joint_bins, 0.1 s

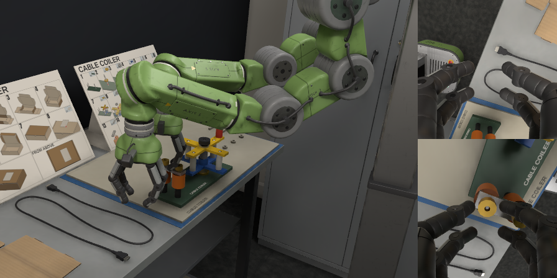R joints -46 30 21 47 139 120 -10, 458 194 123, 0 0 -100, -96 -26 0, 28, tips 19 -21 147, 18 22 147, -18 21 147, -18 -21 147. L joints 40 -19 68 62 125 142 -83, 382 453 177, 1 -1 -100, 98 22 0, 32, tips 19 24 147, 18 -23 146, -18 -24 147, -18 24 146. Torso joints 838. Base. Camera -95 1259 737, 34 -85 -41, -91 -40 7

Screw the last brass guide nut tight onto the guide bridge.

128 127 128 129 128 128 128 56 128 128 128 128 128 128 128 128 128 128 128 128 128 128 128 128 128 128 128 64 128 128 128 128 128 128 128 128 128 128 128 128 128 128 128 128
